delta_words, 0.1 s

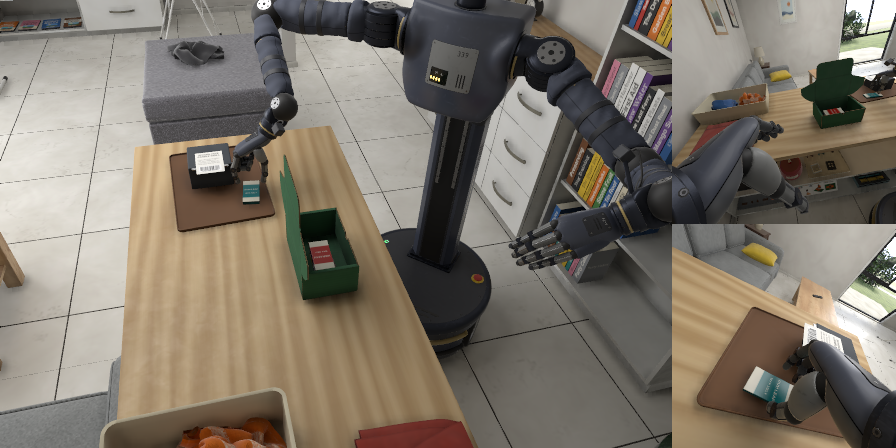R -216 873 1156, 3 98 -21, -99 0 -12, 35, tips 15 12 125, 15 81 125, 6 43 74, -10 40 66, -21 39 60. L 398 663 699, -32 86 39, 90 14 41, 96, tips 15 12 123, 21 -106 124, 4 -106 125, -13 -107 122, -28 -104 102. Base. Camera 927, 2 67 74, 100 -3 0

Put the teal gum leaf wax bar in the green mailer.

R left 1 down 20 tipleft 1 close 1t500500500i500500500m500500500r500500500l500500500 L right 0i500500500m500500500r500500500
